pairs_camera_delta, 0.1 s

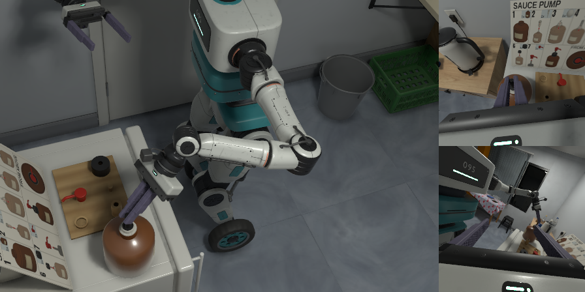R -334 -319 1776, 65 68 -34, -67 30 -68, 128. L -233 178 1474, -60 73 32, -59 -67 44, 11. Base. Camera 1522, 10 -60 -79

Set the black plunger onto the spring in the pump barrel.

R: position x=+0 y=+0 z=+0 | L: position x=+0 y=+0 z=+0 grip=+31 | base forward=+0 left=+0 turn_left=+0.0
